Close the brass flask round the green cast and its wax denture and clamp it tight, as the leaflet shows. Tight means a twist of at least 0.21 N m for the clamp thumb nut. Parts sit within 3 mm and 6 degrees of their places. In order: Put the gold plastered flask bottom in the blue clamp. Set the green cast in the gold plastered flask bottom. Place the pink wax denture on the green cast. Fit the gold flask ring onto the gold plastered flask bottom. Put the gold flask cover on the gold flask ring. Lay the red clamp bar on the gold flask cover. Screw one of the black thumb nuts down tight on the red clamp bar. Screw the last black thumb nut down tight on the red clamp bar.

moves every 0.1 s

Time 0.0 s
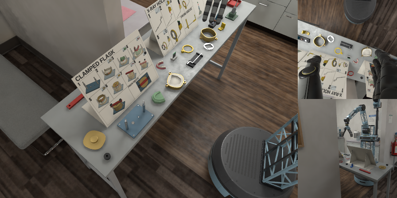C556 R580639474499600500462500407152t500408676i530590678m500590678r470590678e650511404

hold
B504500500
B513500500
B525500500
B537500500
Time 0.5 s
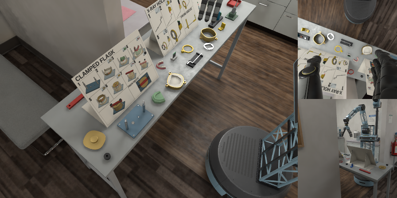C556 R573639477499600500462500407152t500408676i530590678m500590678r470590678e645511406

B547500500
B555500500
B560500500
B564500500
B564500500
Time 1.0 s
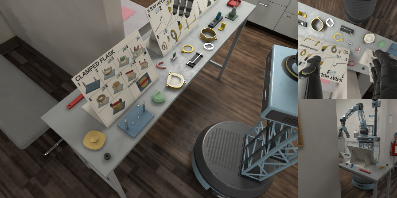C556 R544639489499600500462500407152t500408676i530590678m500590678r470590678e618511417

B562500500
B557500500
B549500499
B539500499
B528500500
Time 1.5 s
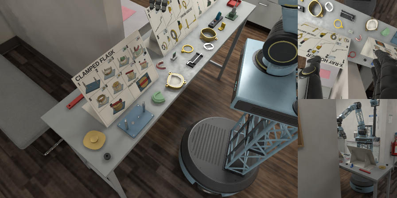C556 R519639499500600500462500407152t500408676i530590678m500590678r470590678e591511428

B515500500
hold
hold
hold
hold
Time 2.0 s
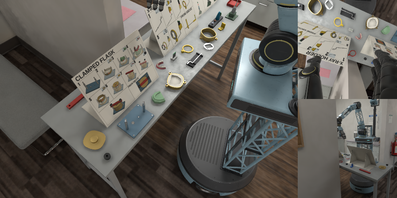C556 R517639500499600500462500407152t500408676i530590678m500590678r470590678e588511429

R502507493500496500500t500501500i500499500m500499500r500499500
R506515484500492500500t500505500i500495500m500495500r500495500
R510526474500487500500t500508500i500492500m500492500r500492500
R511534467500482500500t500510500i500490500m500490500r500490500
R513540462500479500500t500510499i500490499m500490499r500490499
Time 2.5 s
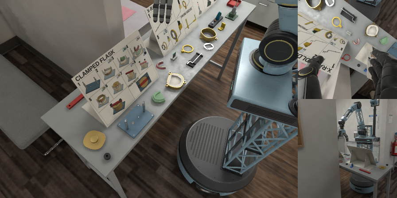C556 R521652488500600500484500401140t500417676i530580679m500580679r470580679e589511427

R515542459500478500500t500509499i500489499m500489499r500489499
R515543458500478500500t500507500i500491500m500491500r500491500
R515543458499478500500t500506500i500496500m500496500r500496500
R515543458499478500500t500499500i500498500m500498500r500498500
R515543458500478500500t500506502i500493501m500493501r500493501
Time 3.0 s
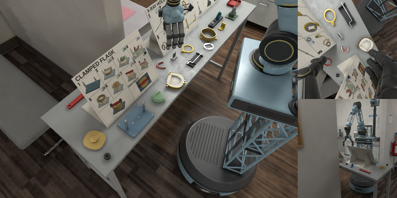C556 R529676465500600500526500403122t500424676i530570678m500570678r470570678e586512428

R514543457500478500500t500498500i500499500m500499500r500499500
R514542458499477500500t500503499
R515543458499477500500t500505500i500499500m500499500r500499500
R515543459499478501500t500514501i500494501m500494501r500494501
R513542463500480501500t500500499i500501500m500501500r500501500
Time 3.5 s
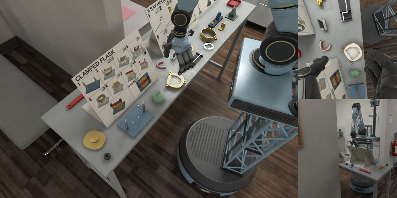C556 R537699442500600500564500423110t500433677i530565679m500565679r470565679e571519431

R510539470500482500500t500498499
R506532481500487500500
R503523492499492500500
R502512498
hold
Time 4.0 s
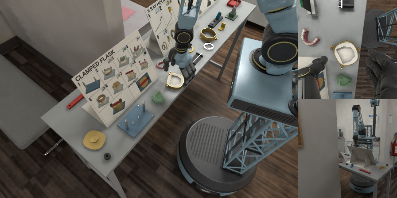C556 R539712435500600500576500435117t500428676i530569678m500569678r470569678e554529431

hold
hold
hold
hold
hold
R499507501
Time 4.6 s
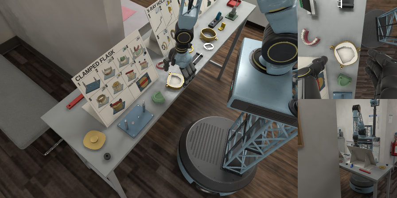C556 R539712435500600500576500435117t500428676i530569678m500569678r470569678e555529431

R498515502501500500500
R498522501
R500524500
R501521500
R500515500
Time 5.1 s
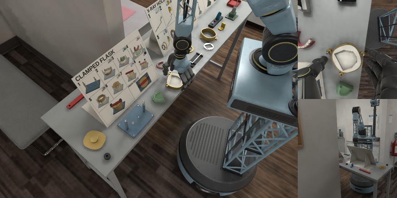C556 R539723436500600500576500435118t500428676i530569678m500569678r470569678e543538432

R500508500
R500502500
hold
Rt500503500i500499500m500499500r500499500
Rt500507500i500496500m500496500r500496500
